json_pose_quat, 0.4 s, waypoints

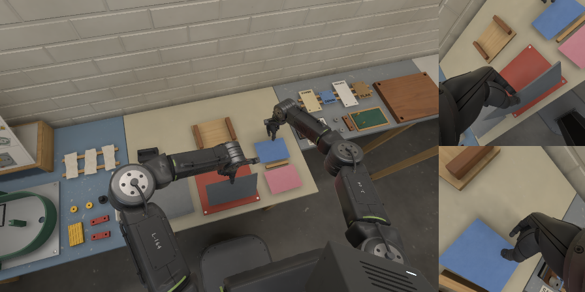R 595 -254 867, -57 2 -82, 82 -3 -57, 18, tips 13 18 104, 13 61 105, 5 37 62, -8 34 55, -18 33 50. L 410 10 999, -56 0 -83, -83 -1 56, 0, tips 13 -30 105, 14 -44 106, 6 -37 56, -8 -35 50, -18 -34 45. Base. Camera 205 153 1830, 38 -15 -91, -26 -96 5
{"right": {"position": [0.595, -0.254, 0.867], "rotation": [0.213, -0.686, -0.664, 0.207], "gripper": 0.018, "thumb": [0.013, 0.018, 0.104], "index": [0.013, 0.061, 0.105], "middle": [0.005, 0.037, 0.062], "ring": [-0.008, 0.034, 0.055], "little": [-0.018, 0.033, 0.050]}, "left": {"position": [0.410, 0.010, 0.999], "rotation": [0.207, 0.680, -0.671, -0.210], "gripper": 0.000, "thumb": [0.013, -0.030, 0.105], "index": [0.014, -0.044, 0.106], "middle": [0.006, -0.037, 0.056], "ring": [-0.008, -0.035, 0.050], "little": [-0.018, -0.034, 0.045]}, "base": [0.000, 0.000, 0.000]}

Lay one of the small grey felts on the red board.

{"right": {"position": [0.584, -0.249, 0.844], "middle": [0.006, 0.037, 0.063], "ring": [-0.008, 0.033, 0.055], "little": [-0.018, 0.032, 0.050]}, "left": {"position": [0.432, 0.013, 0.963], "rotation": [0.203, 0.687, -0.664, -0.216], "thumb": [0.013, -0.040, 0.102], "index": [0.015, -0.035, 0.103], "little": [-0.018, -0.034, 0.046]}}
